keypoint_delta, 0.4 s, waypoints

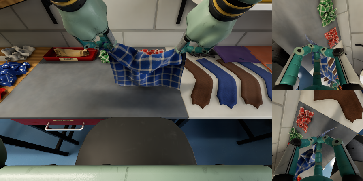R 157 168 303, 4 82 57, -5 57 -82, 0, tips 0 -10 143, 7 2 141, -3 5 141. L -98 154 305, 4 82 57, -8 -57 82, 0, tips 0 7 144, 8 2 142, -6 -7 143. Base. Head 0 52. Camera 1207, 0 79 62, 100 0 0

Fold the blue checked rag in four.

R497510464499491513499510486t500519487i477488481m520484482 L473488462500488517501512483t500480486i473509479m524517479 B500500500
